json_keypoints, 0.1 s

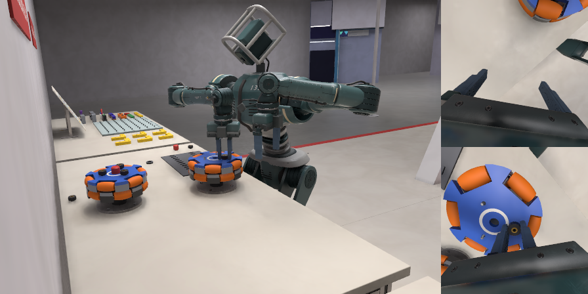R 373 144 119, 0 0 -100, -62 78 0, 24. L 361 339 174, 0 0 -100, -96 -27 0, 110. Base. Camera 1181 1083 480, -62 -74 -26, -76 65 -4
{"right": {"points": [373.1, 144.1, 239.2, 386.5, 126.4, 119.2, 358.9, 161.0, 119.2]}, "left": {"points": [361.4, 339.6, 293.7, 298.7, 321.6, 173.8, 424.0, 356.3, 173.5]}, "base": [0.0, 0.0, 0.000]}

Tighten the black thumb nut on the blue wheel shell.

{"right": {"points": [373.1, 144.1, 239.2, 379.4, 136.2, 119.2, 366.0, 151.2, 119.2]}, "left": {"points": [361.3, 340.1, 293.0, 298.5, 322.1, 173.2, 423.8, 356.8, 172.9]}, "base": [0.0, -0.1, 0.000]}
